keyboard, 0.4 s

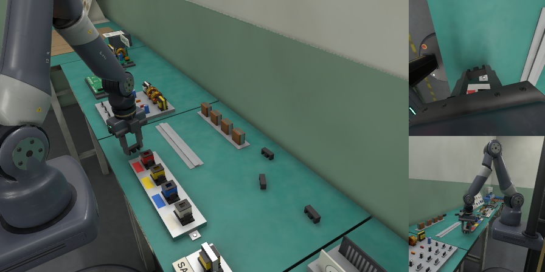R -254 586 782, 1 100 -1, 70 0 71, 41. Base. Camera 618, -3 58 82, 100 5 0

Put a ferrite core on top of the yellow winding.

> d19 r35 s15 e14 l2 x10
